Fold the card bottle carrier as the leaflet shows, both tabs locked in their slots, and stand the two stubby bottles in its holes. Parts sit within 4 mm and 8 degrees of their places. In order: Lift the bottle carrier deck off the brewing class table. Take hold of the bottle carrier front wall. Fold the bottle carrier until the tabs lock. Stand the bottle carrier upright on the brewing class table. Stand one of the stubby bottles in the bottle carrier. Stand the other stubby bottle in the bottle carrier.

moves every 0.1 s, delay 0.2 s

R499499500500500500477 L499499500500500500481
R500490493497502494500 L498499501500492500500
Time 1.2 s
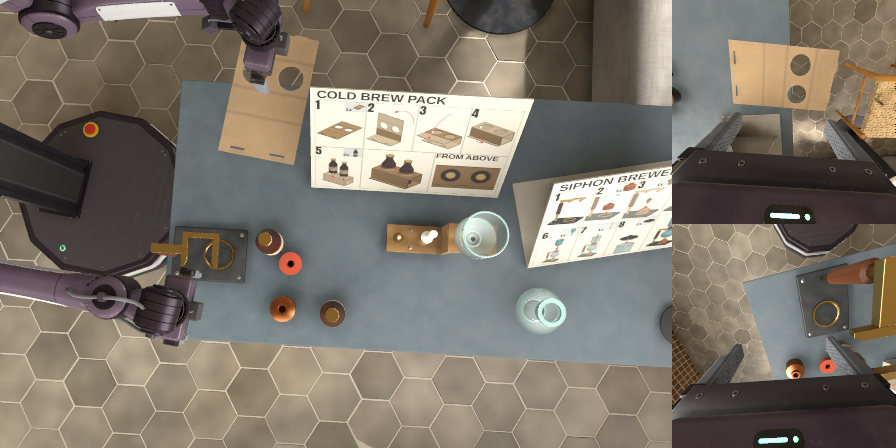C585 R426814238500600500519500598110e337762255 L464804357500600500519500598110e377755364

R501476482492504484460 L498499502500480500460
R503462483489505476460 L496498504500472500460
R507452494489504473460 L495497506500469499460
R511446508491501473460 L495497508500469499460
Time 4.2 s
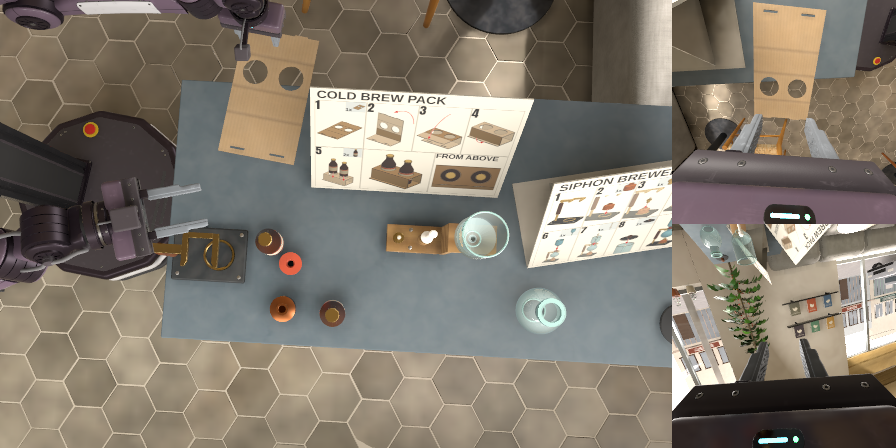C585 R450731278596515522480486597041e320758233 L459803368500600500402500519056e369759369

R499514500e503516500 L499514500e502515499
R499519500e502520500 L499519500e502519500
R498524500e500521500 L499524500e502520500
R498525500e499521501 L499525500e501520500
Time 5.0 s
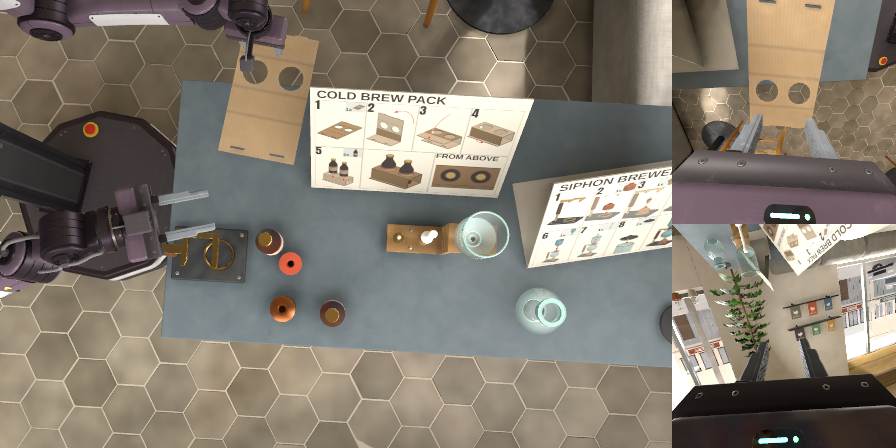C585 R450747278596515522480486597041e319774233 L459819368500600500402500519056e369774369

R498520500e502521500 L499519500e502520500
R498520500e502521500 L499520500e502520500
R499519500e503521500 L499519500e502520500
R499520500e503521501 L499520500e502520500
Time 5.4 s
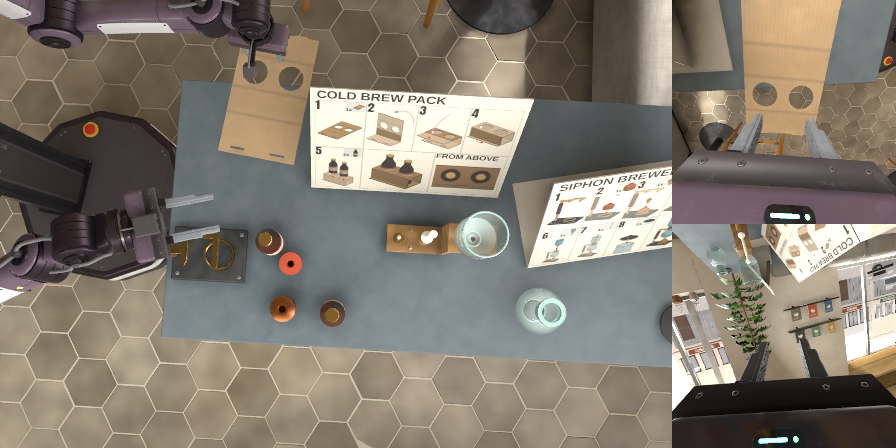C585 R450756277596515522480486597041e319783232 L460829368500600500402500519056e369783369

R499520500e502521501 L499520500e502520500
R499519500e502520500 L499519500e502520500
R499518500e503520500 L499518500e502519500
R498518500e502520500 L499518500e502519500
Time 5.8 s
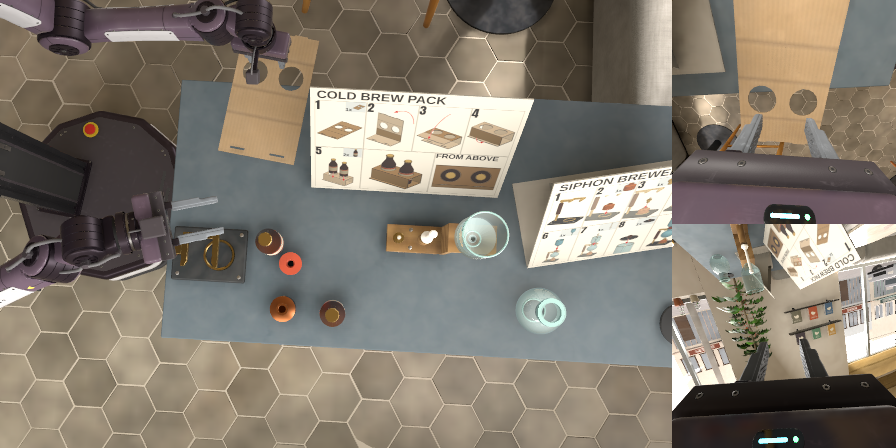C585 R450765277596515522480486597041e319792233 L460838368500600500402500519056e369793369

R498515500e503520500 L499515500e502519500
R499511500e505518500 L499510500e502517500
Re504510500 L499504500
hold
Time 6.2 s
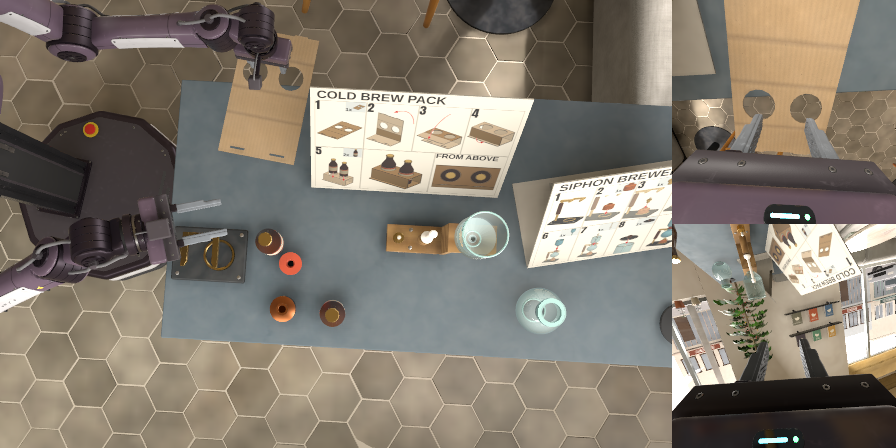C585 R450773277596515522480486597041e320801232 L459845368500600500402500519056e369801369

hold
R498501500
hold
L499501500500500500496
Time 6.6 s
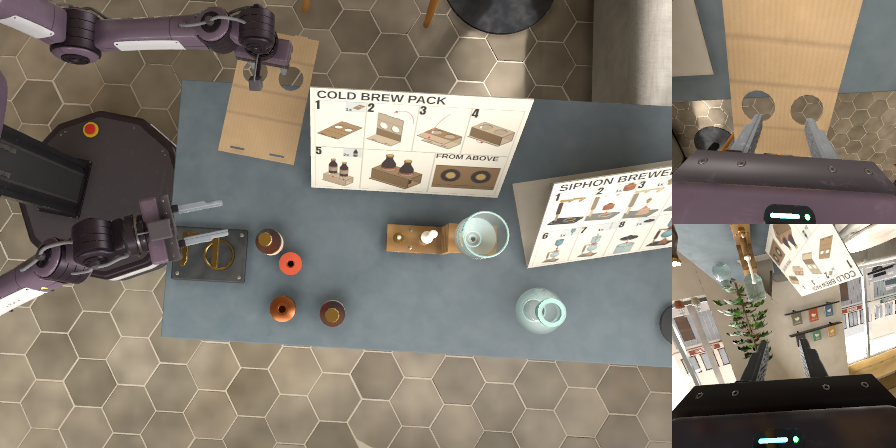C585 R450773277596515522480486597041e320801232 L459846368500600500402500519056e369801369

L500513499
L502527499500500500491
L501529499
L500523500500500500497
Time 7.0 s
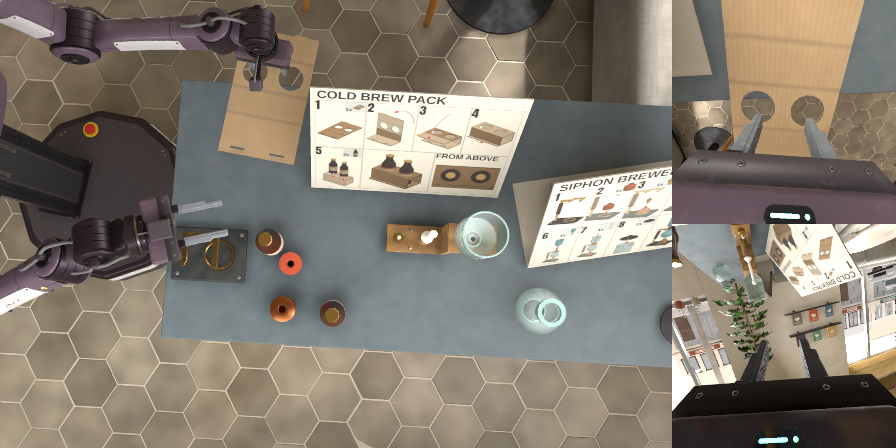C585 R450774277596515522480486597041e320801232 L460850368500600500402500519047e370801369

L499515500
L499508500
L499503500
L499501500
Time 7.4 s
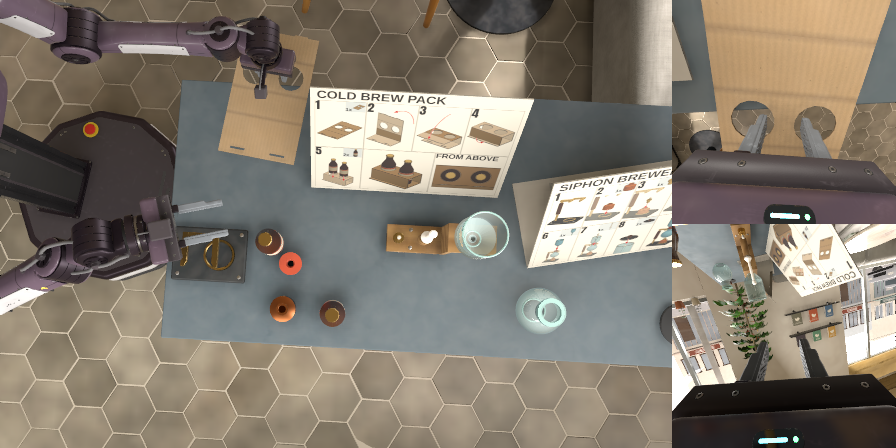C585 R450774277596515522480486597041e320801232 L460859368499600500402499519044e370801369

hold
L499499500500500499460
L499499500500500499460
L499499500500500500460
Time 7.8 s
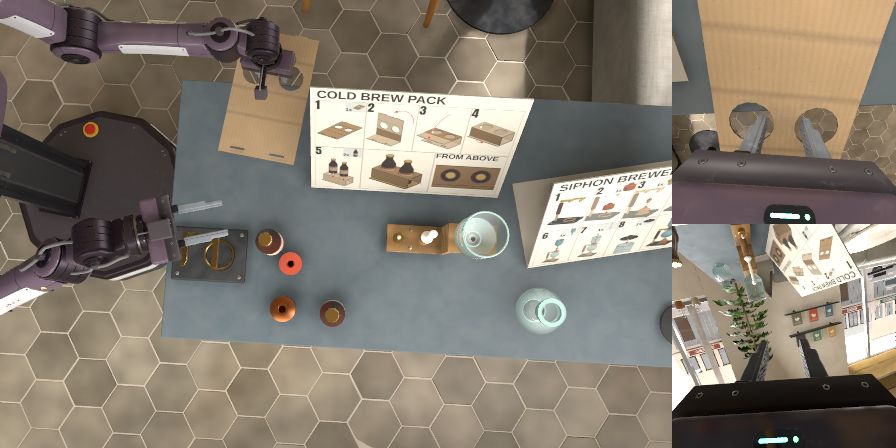C585 R450774277596515522480486597041e320801232 L460860368500600500402500519044e369801369

hold
L499499500500500500463
hold
hold
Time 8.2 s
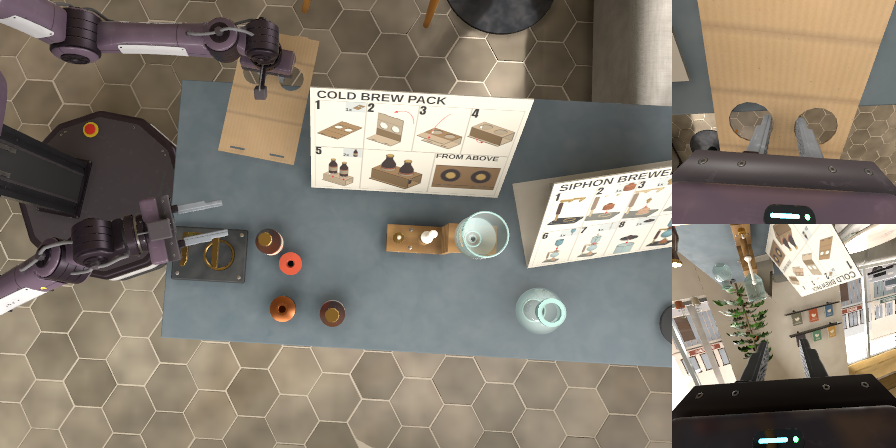C585 R450774277596515522480486597041e320801232 L460860368500600500402500519030e369801369

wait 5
R499499501
hold
hold
R500496503500498499500 L491487498
R501493506501496497500 L482473496
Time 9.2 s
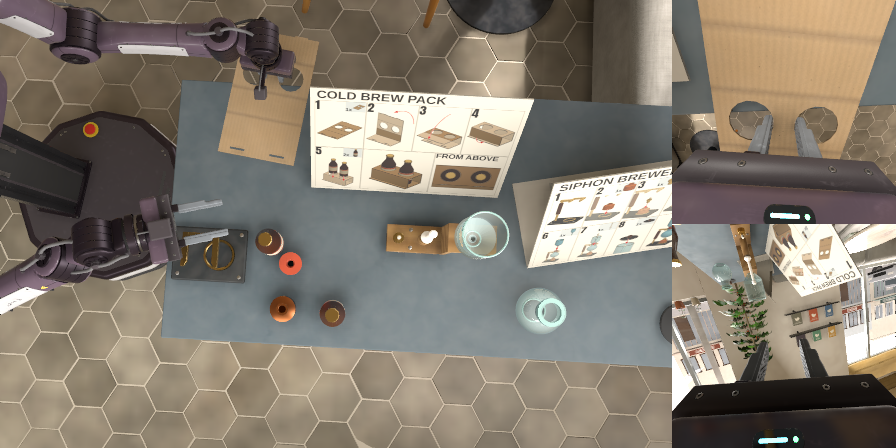C585 R450774278596515522480486597041e320801233 L460860368500600500402500519029e369801369

R501490507503495496500 L475461494502500499500
R501489508503494495500 L474452492505501498500
R502487509504493494500 L482445489506508493500
R502485511505492493500 L491440485506516487500
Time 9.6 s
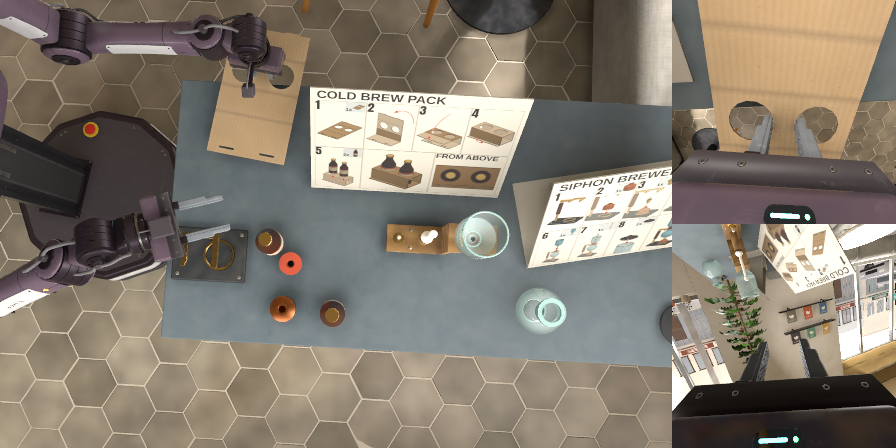C585 R451770280595510528474485595041e322801232 L452847366502600503402501519029e360804371

R503484512505490493500 L499438481506521484500
R503483513506489493500 L505438477506524482500e501500503
R503481514508487492500 L512440472505528480500e504500495
R503480515509486491500 L518443468504531478500
